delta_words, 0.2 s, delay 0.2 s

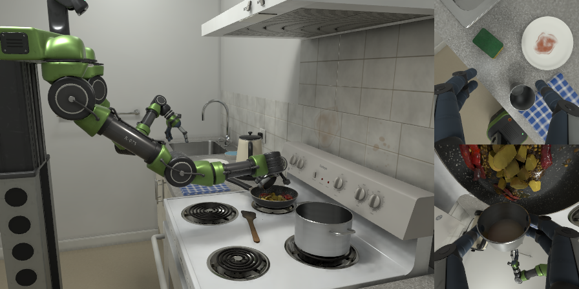R 209 442 1378, -19 65 73, -78 36 -52, 69, tips 0 -47 145, 12 41 146, -12 38 146. L -226 383 1936, 18 94 31, 87 0 -50, 100, tips 0 59 146, 12 -58 147, -12 -58 147. Camera 1467, 0 21 98, 100 0 0

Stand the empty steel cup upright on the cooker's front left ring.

R left 28 up 25 near 13 tipnear 11 ccw 4 tipright 17 close 15t500524497i500480497m500480496 L right 36 up 5 near 54 tipaway 3 cw 4 tipright 5 close 33t500482500i500518500m500518500
